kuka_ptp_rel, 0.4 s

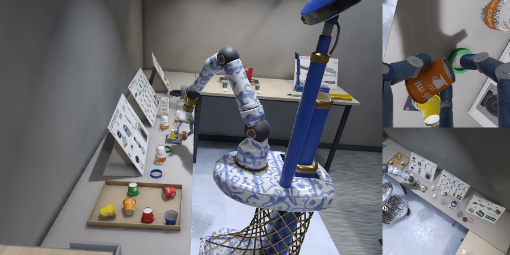R joints 39 29 -9 114 33 40 -68, 406 -257 102, 22 17 -96, 97 -9 21, 43, tips 0 -30 147, 24 14 145, -27 15 146. Torso joints 545. Base. Camera 359 1110 877, -1 -89 -46, -100 -3 7

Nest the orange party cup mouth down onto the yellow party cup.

PTP_REL {A1 18.47, A2 4.66, A3 8.01, A4 -0.12, A5 20.98, A6 8.59, A7 -15.73}
GRIP(39.3)
